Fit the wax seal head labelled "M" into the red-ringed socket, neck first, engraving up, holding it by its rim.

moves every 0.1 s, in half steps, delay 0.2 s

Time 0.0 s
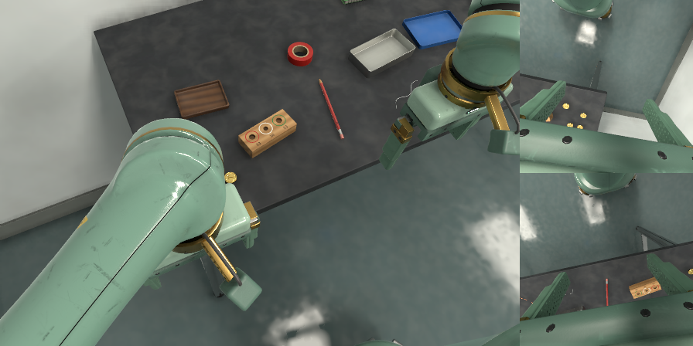C561 R561620322500600500410500457110e631573336 L485622282500600500409500458110e449586223

hold
R500506500 L500506500
R499522501e499516504 L500522500e501508499
R500538503e499532510 L499536501e499520499
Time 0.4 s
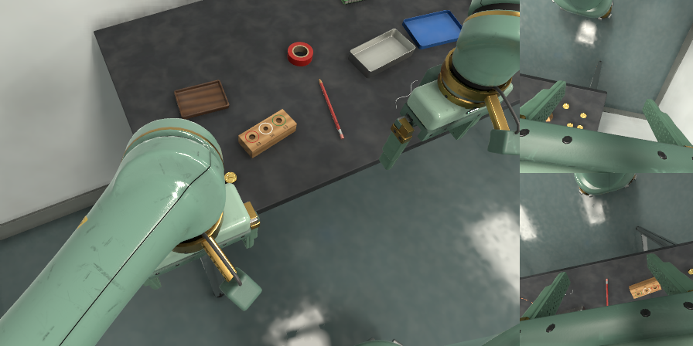C561 R561621322500600500410500457110e631573336 L485623282500600500409500458110e449586223

R501542501e499538513 L499540501e497528500
R501530499e499530510 L500530500e499524499
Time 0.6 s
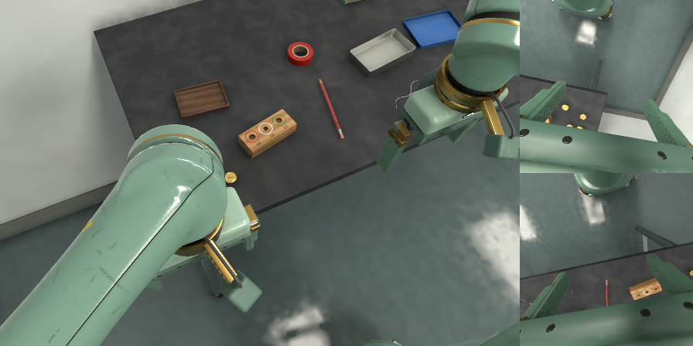C561 R561626322500600500410500457110e631577337 L485628283500600500409500458110e449588222

R503514494e499518504 L503516494e500514497
R501500496 Le503502497
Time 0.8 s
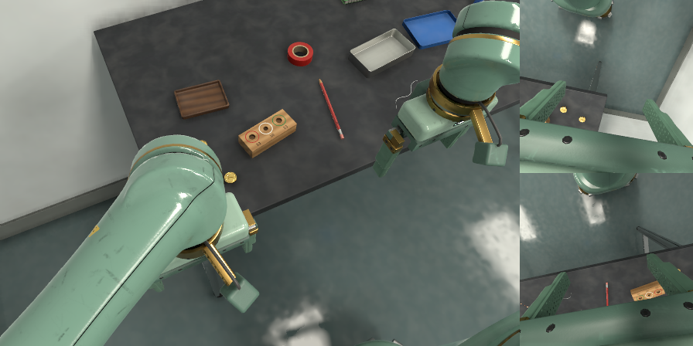C561 R561628322500600500410500457110e631580339 L485630283500600500409500458110e449591222

hold
L501498499
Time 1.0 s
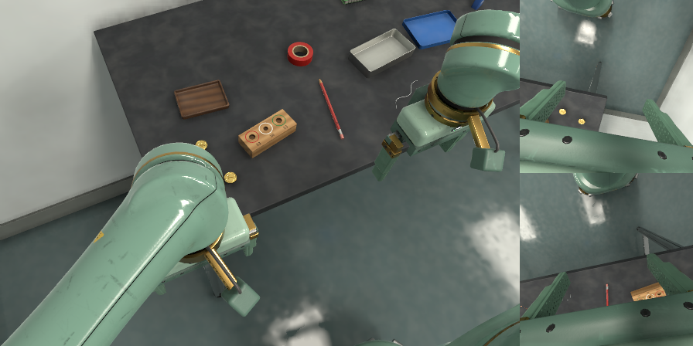C561 R561628322500600500410500457110e631581339 L485631282500600500409500458110e449591222

hold
L500500500500500500460
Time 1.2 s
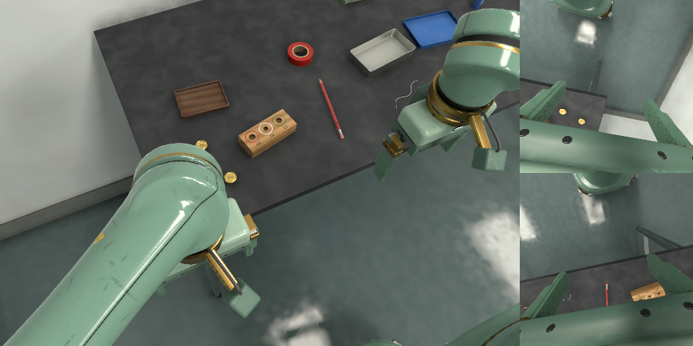C561 R561628322500600500410500457110e631581339 L485630282500600500409500458110e449591222

L499506518500506500460
L496514544500514500460
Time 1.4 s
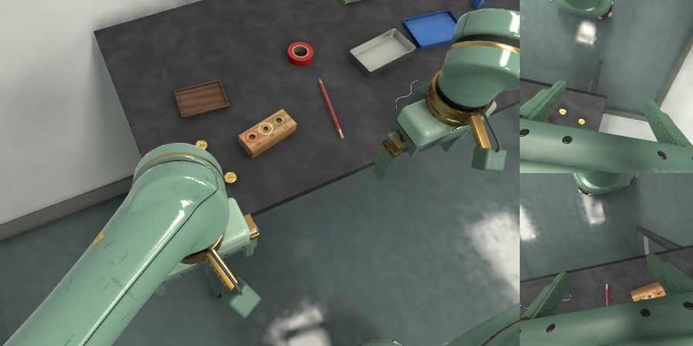C561 R561628322500600500410500457110e631581339 L485631282500600500409500458101e449591222

L491524574500522500471
L488532593500526500500
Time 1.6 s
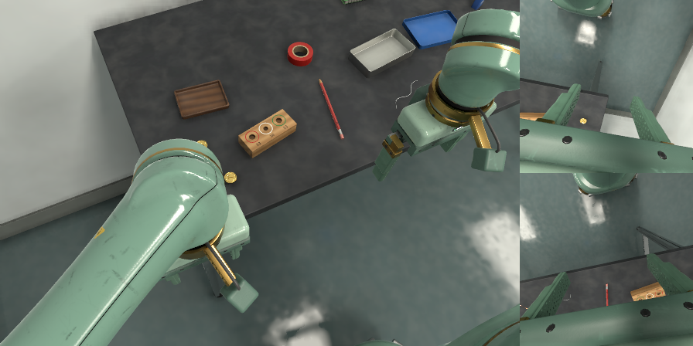C561 R561628322500600500410500457110e631581339 L485633288500600500407500464070e449591226

L487536603500530500500
L488538605503532500500
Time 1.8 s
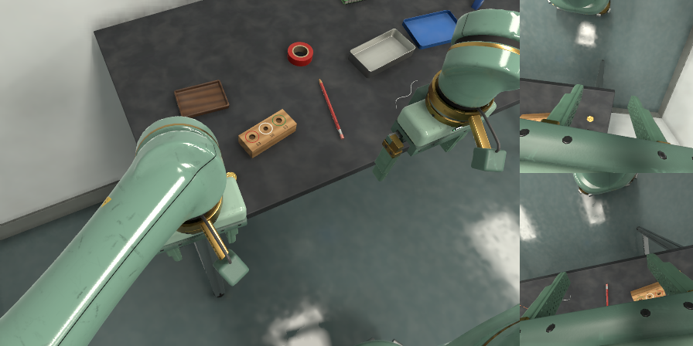C561 R561629322500600500410500457110e631581339 L483635296500600499404500471042e450592234

L487540606503532500500
L486540605503532500500
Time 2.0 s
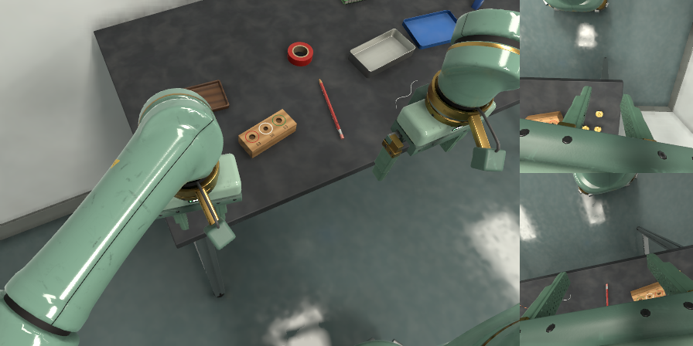C561 R561629322500600500410500457110e631581339 L482639307500600499402500482042e451595243

L487542603503532500500
L487544603503530500500
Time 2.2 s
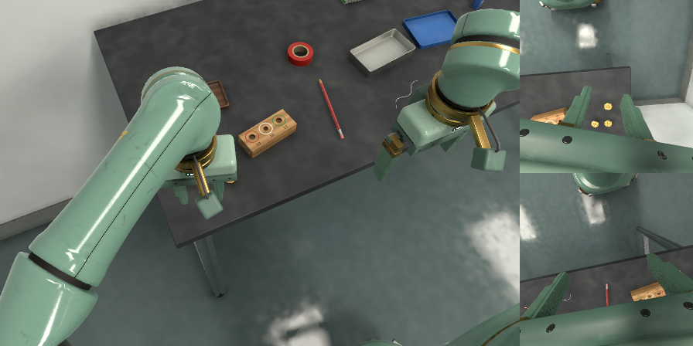C561 R561628322500600500410500457110e631581339 L480644318500600499400500494042e454598252

L487546603504530501500
L488548602504532501500
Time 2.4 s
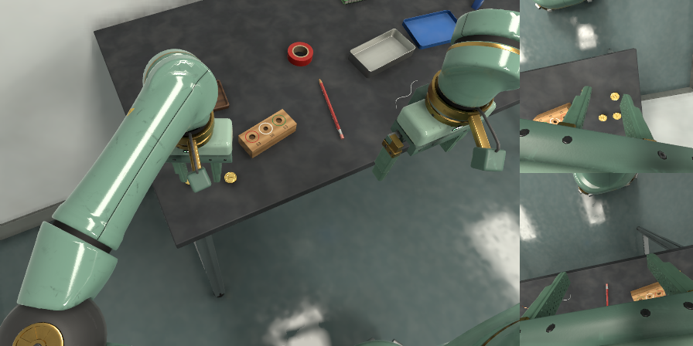C561 R561629322500600500410500457110e631581339 L479648329501600498400501505042e458602261

L488554599504532501500
L488560596503532500500
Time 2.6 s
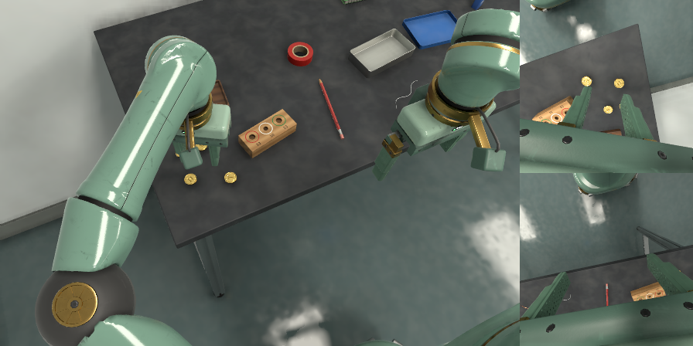C561 R561629322500600500410500457110e631581339 L477655343500600499402501520042e463607270

L490564581503528500500
L493562561504524501500
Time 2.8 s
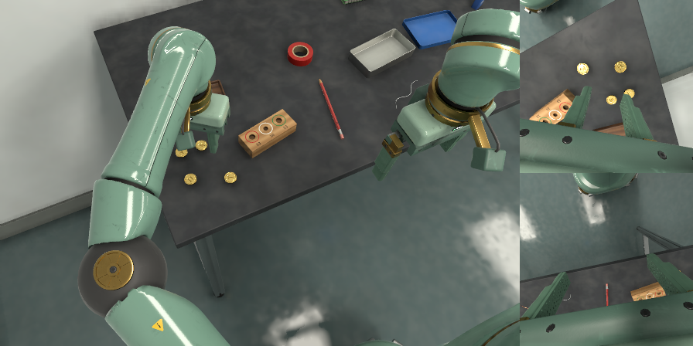C561 R561629322500600500410500457110e631581339 L476660350501600499404501528042e471612279

L494552540504518501500
L497540520503514503500
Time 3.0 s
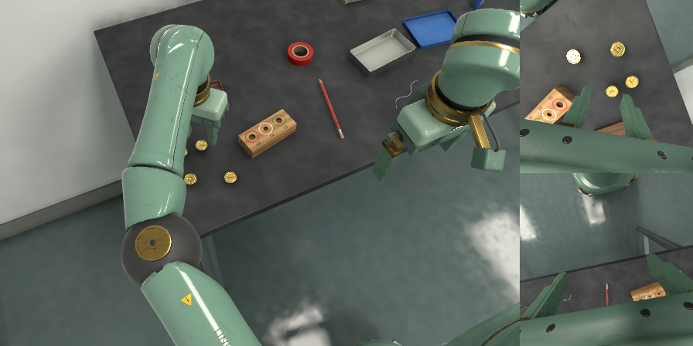C561 R561629322500600500410500457110e631581339 L475668358501600499408502538042e478617285

L499524507503508503500
hold
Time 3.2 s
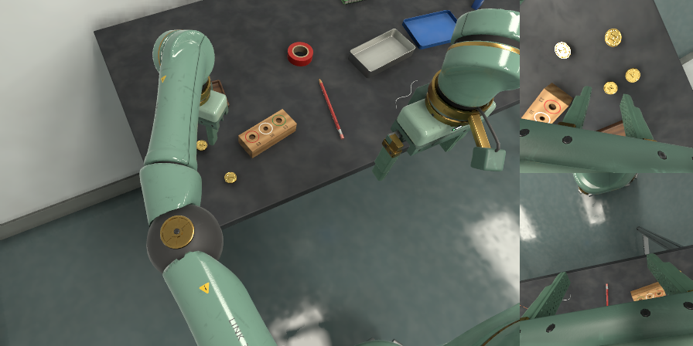C561 R561629322500600500410500457110e631581339 L475672359501600499409501542042e482619287

L499500501
hold
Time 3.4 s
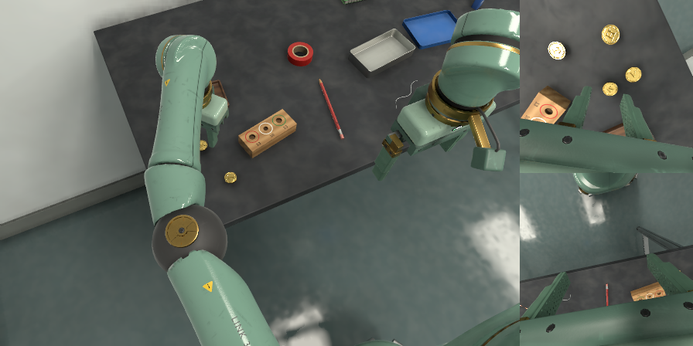C561 R561629322500600500410500457110e631581339 L475673359500600500410500543042e482620287

hold
hold
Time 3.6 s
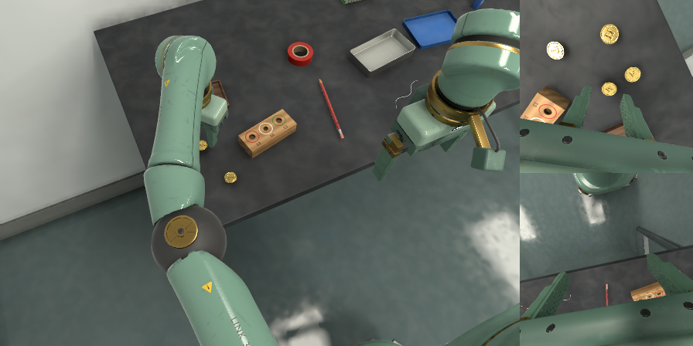C561 R561629322500600500410500457110e631581339 L475673360500600500410500543042e482620287

hold
hold
L501496499
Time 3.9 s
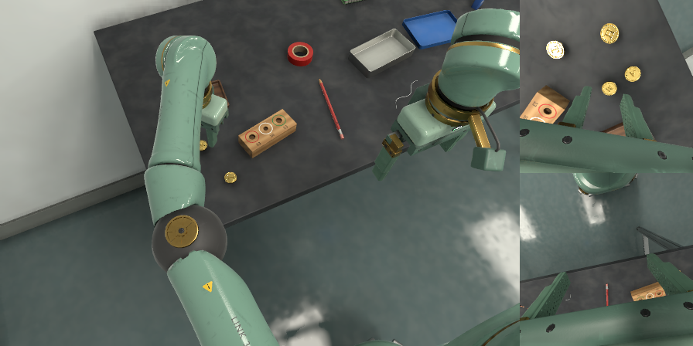C561 R561629322500600500410500457110e631581339 L475673360500600500410500543042e482620287

hold
hold
L500498497
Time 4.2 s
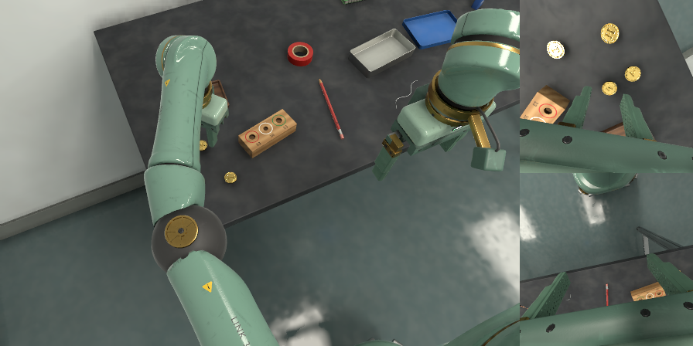C561 R561629322500600500410500457110e631581339 L475672359500600500410500543042e482620287

hold
L499504499
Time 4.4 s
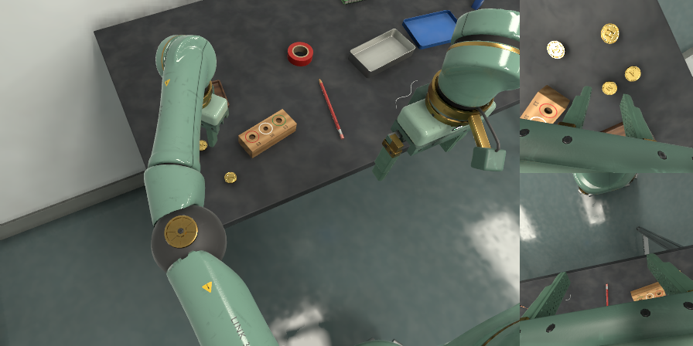C561 R561629322500600500410500457110e631581339 L475672359500600500410500543042e482620287

L497518503
L496532504
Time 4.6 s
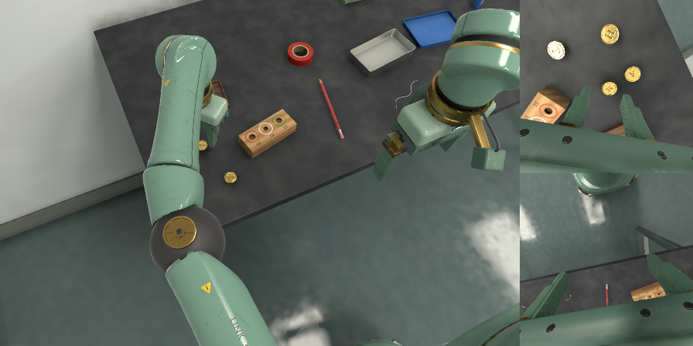C561 R561629322500600500410500457110e631581339 L475673359500600500410500543042e481620287

L496534504
L497530503
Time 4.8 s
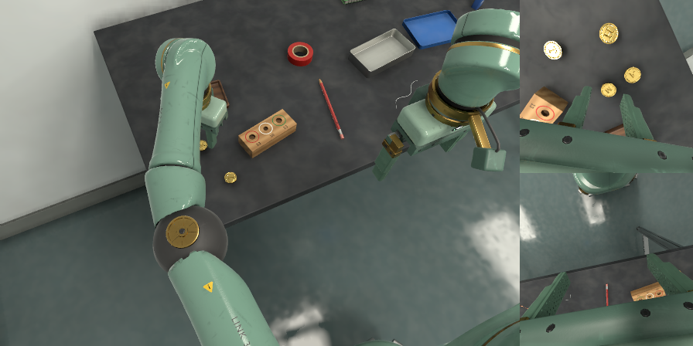C561 R561629322500600500410500457110e631581339 L474677360500600500410500543042e483622288

L499522501
L500514500
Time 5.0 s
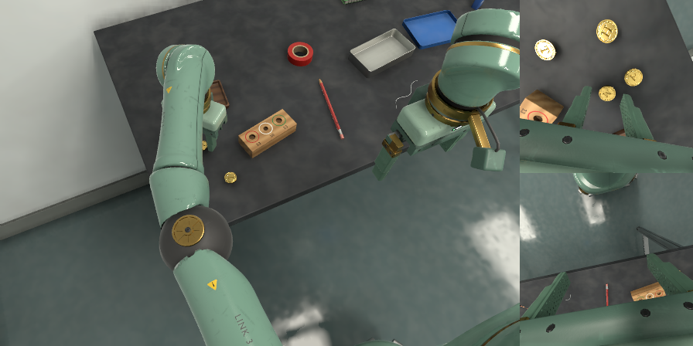C561 R561629322500600500410500457110e631581339 L474679360500600500410500543042e484624289

hold
L500502500
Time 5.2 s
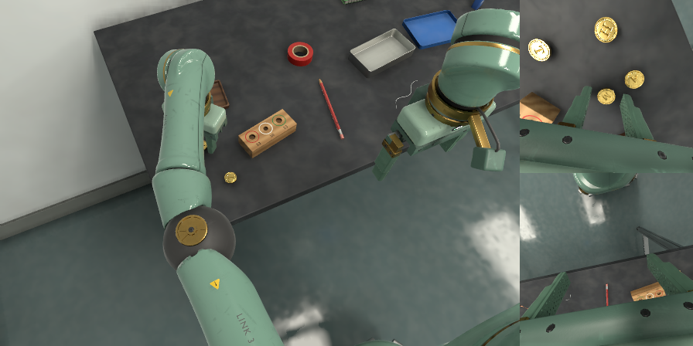C561 R561629322500600500410500457110e631581339 L474681360500600500410500543042e485625289

hold
hold
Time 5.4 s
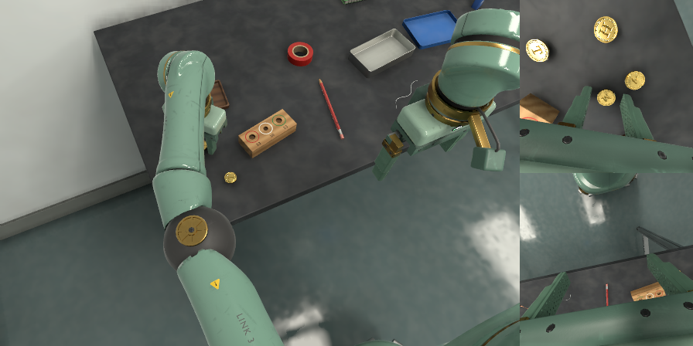C561 R561629322500600500410500457110e631581339 L474682360500600500410500543042e485625289

L500498497500500500475
hold
